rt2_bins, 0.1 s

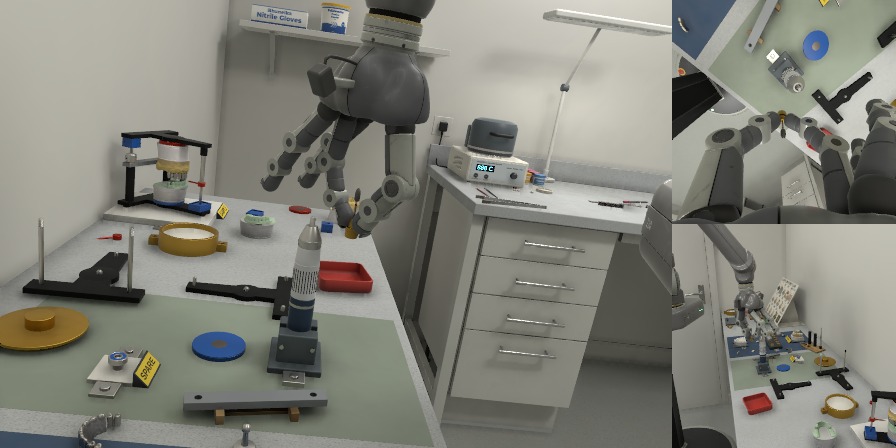R 446 -68 1039, 7 -3 -100, 90 -43 8, 3, tips 0 -17 175, 30 111 168, 0 10 177, -30 111 167. Camera 293 502 1181, 28 -92 -26, -94 -32 13

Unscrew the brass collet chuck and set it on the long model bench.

0 127 127 125 128 128 91 255 128 128 128 128 128 128 128 128 128 128 128 128
